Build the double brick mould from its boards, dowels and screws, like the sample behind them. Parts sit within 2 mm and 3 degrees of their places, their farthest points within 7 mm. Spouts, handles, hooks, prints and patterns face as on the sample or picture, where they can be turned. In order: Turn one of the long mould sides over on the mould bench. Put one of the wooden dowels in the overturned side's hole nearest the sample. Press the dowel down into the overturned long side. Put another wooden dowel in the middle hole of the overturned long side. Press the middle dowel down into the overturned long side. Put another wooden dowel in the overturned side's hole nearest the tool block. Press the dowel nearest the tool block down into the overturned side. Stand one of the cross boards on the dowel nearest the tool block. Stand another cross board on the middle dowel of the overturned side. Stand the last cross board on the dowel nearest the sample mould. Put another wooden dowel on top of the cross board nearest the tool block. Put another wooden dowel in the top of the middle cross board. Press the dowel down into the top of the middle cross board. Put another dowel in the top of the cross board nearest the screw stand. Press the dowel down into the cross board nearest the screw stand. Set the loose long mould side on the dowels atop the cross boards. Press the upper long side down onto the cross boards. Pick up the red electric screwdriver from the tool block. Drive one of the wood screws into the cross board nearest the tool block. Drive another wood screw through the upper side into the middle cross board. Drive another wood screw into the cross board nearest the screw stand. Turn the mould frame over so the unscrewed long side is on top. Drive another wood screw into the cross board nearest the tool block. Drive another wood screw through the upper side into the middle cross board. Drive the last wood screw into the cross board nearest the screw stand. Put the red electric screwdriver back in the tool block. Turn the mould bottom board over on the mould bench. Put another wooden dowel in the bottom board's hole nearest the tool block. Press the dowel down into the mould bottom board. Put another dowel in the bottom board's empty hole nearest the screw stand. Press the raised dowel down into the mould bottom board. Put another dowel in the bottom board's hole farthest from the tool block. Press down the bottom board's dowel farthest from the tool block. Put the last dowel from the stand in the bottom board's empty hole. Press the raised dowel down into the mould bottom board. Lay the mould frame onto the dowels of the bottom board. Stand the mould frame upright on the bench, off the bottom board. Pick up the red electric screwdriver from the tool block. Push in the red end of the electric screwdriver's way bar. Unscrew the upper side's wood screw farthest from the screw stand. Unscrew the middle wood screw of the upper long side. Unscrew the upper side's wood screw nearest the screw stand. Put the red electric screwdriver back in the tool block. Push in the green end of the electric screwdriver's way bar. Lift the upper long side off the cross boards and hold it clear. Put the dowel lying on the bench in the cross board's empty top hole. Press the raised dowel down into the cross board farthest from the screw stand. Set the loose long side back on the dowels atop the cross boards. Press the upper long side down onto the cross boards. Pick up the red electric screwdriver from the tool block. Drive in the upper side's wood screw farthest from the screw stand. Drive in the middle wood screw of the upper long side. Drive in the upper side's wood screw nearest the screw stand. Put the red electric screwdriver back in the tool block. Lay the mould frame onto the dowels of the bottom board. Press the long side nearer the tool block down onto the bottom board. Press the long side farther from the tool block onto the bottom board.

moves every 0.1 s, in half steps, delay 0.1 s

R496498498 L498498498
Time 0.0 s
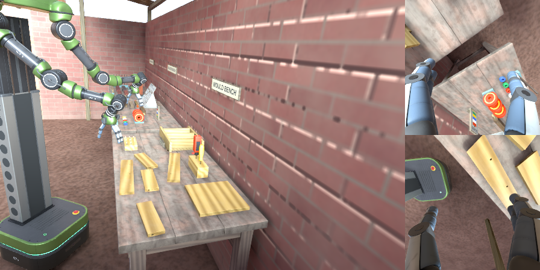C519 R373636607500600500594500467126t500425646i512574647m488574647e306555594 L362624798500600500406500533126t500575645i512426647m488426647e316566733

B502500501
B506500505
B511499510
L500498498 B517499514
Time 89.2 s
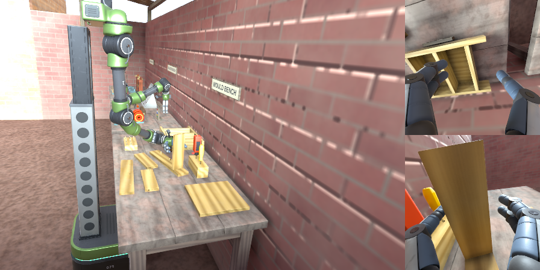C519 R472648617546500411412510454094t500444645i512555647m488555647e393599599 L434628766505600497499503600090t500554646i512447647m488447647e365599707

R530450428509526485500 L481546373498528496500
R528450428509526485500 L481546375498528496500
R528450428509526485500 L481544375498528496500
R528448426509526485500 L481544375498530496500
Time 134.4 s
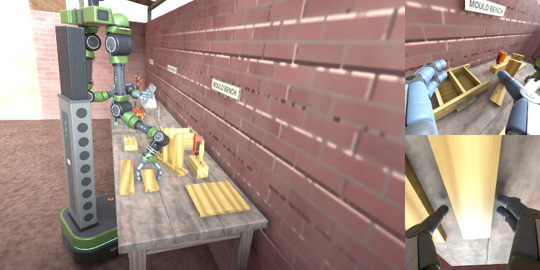C519 R436683581505599484595500531090t500446646i512553647m488553647e381599640 L406597737594516469469500405094t500556645i512445646m488445647e295599715

hold
Rt500503500i500496500m500496500
Rt500504500m500495500
Rt500504500i500496500m500495500
Rt500504500i500495500m500495500
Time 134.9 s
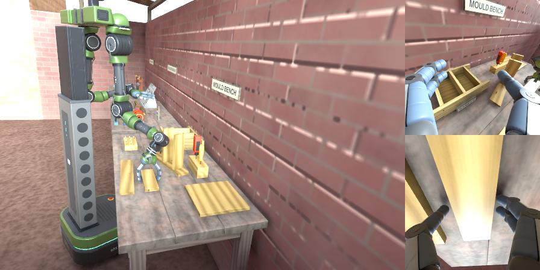C519 R436683581505599484595500531086t500448646i512551647m488550646e381599640 L406597738594516469469500405094t500556645i512445646m488445647e295599715

Rt500504500m500495500
Rt500504500i500495500m500495500
Rt500504500i500495500m500495500
Rt500504500i500495500m500499500
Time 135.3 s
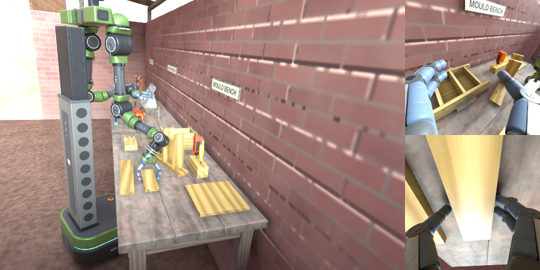C519 R436683581505599484595500531077t500452646i512547647m488546646e381599640 L406597738594516469469500405094t500556645i512445646m488445647e295599715

Rt500505500i500495500
Rt500499500i500495500m500501500
Rt500507500i500495500m500494500
Rt500521496i500484498m500483498
Rt500535491i500474495m500473495
Rt500537490i500471495m500471495
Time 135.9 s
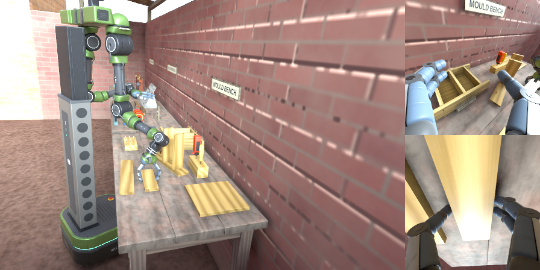C519 R436683581505599484595500531070t500456646i512543647m488543646e381599640 L406597738594516469469500405094t500556645i512445646m488445647e295599715

Rt500537489i500468493m500468493
Rm500468494
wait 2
R500478500
R498454500
R496428496498494504500
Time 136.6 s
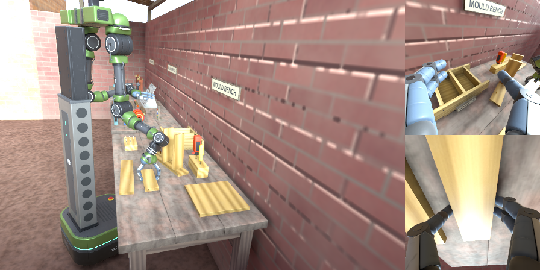C519 R436683581505599484595500531068t500458645i512543646m488543646e381600640 L406597737594516469469500405094t500556645i512445646m488445647e295599715

R490412495497488510500
R487412491493478516500
R487418487489470521500
R493422486485466525500
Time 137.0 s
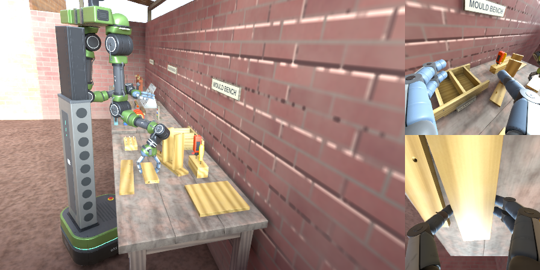C519 R435669580502598482593505537068t500458645i512543646m488543646e378600642 L406597737594516469469500405094t500556645i512445646m488445647e295599715

R501420486484466527500
R511418489482468529500
R519416491480468529500
R530414496478470527500
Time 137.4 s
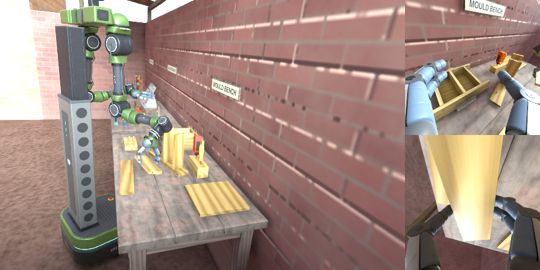C519 R435654577489595471579526555068t500458645i512543646m488543646e378600642 L406597737594516469469500405094t500556645i512445646m488445647e294599715

R536412500478470527500
R545410507478472527500
R551408513478472529500
R557408521478472529500
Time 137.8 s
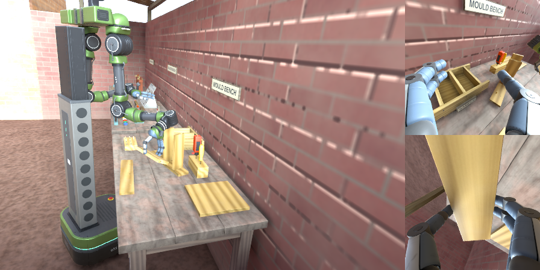C519 R441638577480587456562546563068t500458645i512543646m488543646e383599641 L406597737594516469469500405094t500556645i512445646m488445647e294599715

R560410529478474531500
R562412538478474531500
R563416548478474531500
R562420559478474531500
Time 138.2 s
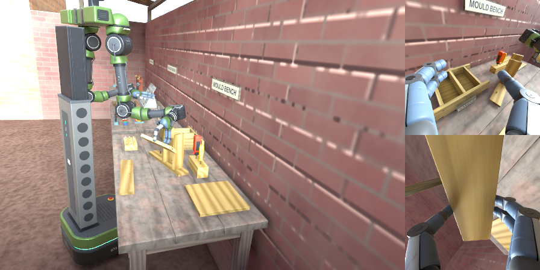C519 R451625581474578443544563564068t500458645i512543646m488543646e389599640 L406597737594516469469500405094t500556645i512445646m488445647e294599715

R560424567480474533500
R558430575482474535500
R553438581484476535500
R547444587484476535500
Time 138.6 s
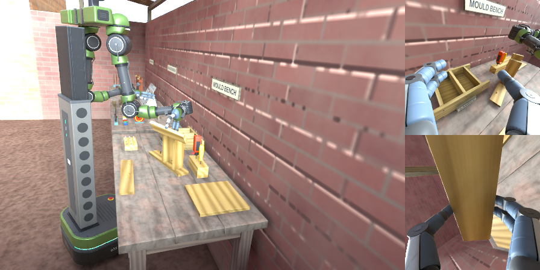C519 R463610594469562428516578560068t500459645i512543646m488543646e398597643 L406597738594516469469500405094t500556645i512445646m488445647e294599715

R541452592484474535500
R536460596486474535500
R530468598488472535500
R522476601488472535500
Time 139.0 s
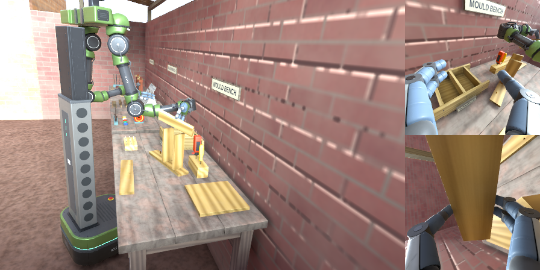C519 R470602608469550419493584554068t500459645i512543646m488543646e402597646 L406597737594516469469500405094t500556645i512445646m488445647e294599715

R514484601488472535500
R506490600488472535500
R502496598490472535500
R494504595490472535500
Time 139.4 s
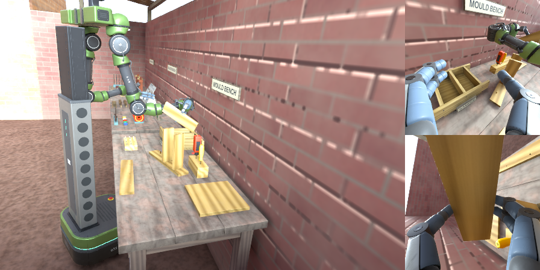C519 R474599628475536410463583543068t500459645i512543646m488543646e401596652 L406597738594516469469500405094t500556645i512445646m488445647e294599715

R489510593490470535500
R483516589490470533500
R477520585490468533500
R471526582490468533500
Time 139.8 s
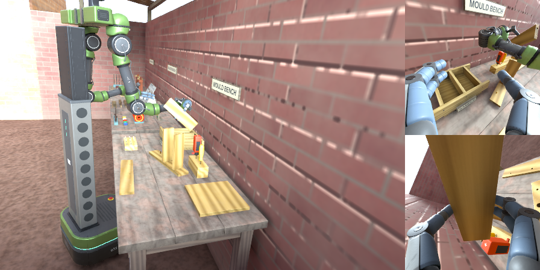C519 R473600642484527405443576531068t500459645i512543646m488543646e399597655 L406597738594516469469500405094t500556645i512445646m488445647e294599715

R468530578490468533500
R464534572492468533500
R460538566492468531500
R454542563492468531500
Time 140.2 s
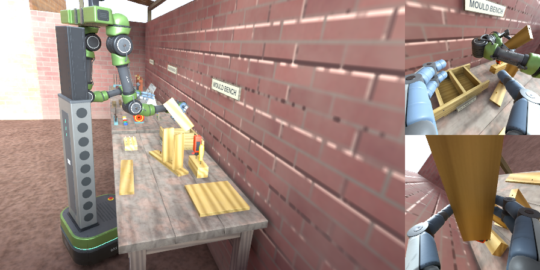C519 R469605656499519402424564513068t500459645i512543646m488543646e393598655 L406597738594516469469500405094t500556645i512445646m488445647e294599715

R451544557490468531500
R449546551490466531500
R444550543490466531500
R442552537492466529500
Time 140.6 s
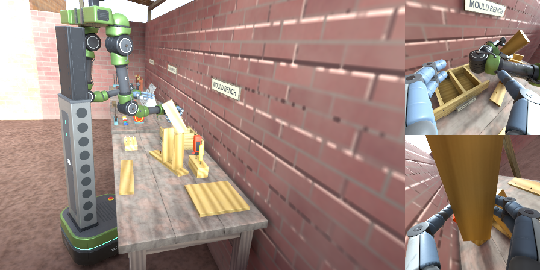C519 R461613667516514402413549493068t500459645i512543646m488543646e386599652 L406597738594516469469500405094t500556645i512445646m488445647e294599715

R440554532492466531500
R439556526490466531500
R437558518490466531500
R436560510490466529500
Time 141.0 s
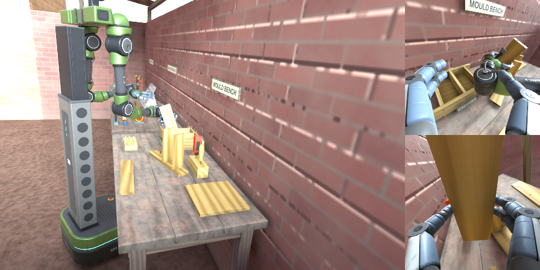C519 R451623673533513407409531472068t500459645i512543646m488543646e380599645 L406597738594516469469500405094t500556645i512445646m488445647e294599715

R440558503490470527500
R458540500493480520500
R478520499497490510500
hold
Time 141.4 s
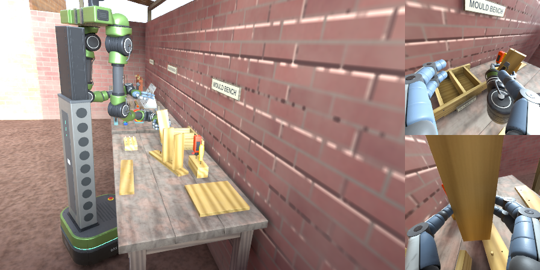C519 R442633675548514413413515454068t500458645i512543646m488543646e377599637 L406597738594516469469500405094t500556645i512445646m488445647e294599715

hold
hold
R478518493497490510500
R457540488493478518500
